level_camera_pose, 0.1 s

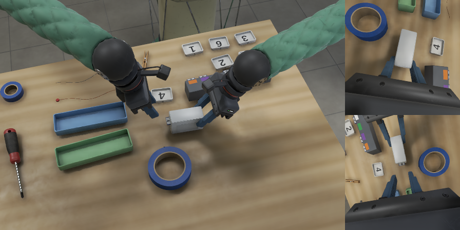R -60 839 572, 34 94 6, 19 0 -98, 32. L 64 918 597, -56 82 -11, -19 0 98, 40. Camera 1779, -1 84 55, 100 1 0
R485710393534594506519500402032 L516729399444582489481500598040

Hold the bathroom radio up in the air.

L516730399444582489481500598030
